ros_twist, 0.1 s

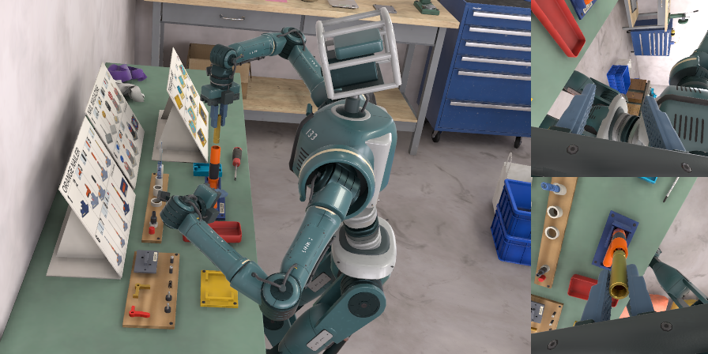R 397 -227 1067, 0 -1 -100, -71 -70 1, 19. L 336 173 1028, -32 -87 -37, -39 -23 89, 55. Base. Camera 168 1683 1961, 3 -87 -48, -99 -9 11

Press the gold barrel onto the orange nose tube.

right_twist: {linear: {x: -0.002, y: 0.006, z: -0.031}, angular: {x: 0.00, y: 0.00, z: 0.00}}
right_gripper: {position: 0.000}
left_twist: {linear: {x: 0.000, y: 0.000, z: 0.000}, angular: {x: 0.00, y: 0.00, z: 0.00}}
left_gripper: {position: 0.055}
cmd_vel: {linear: {x: 0.000, y: 0.000}, angular: {z: 0.00}}
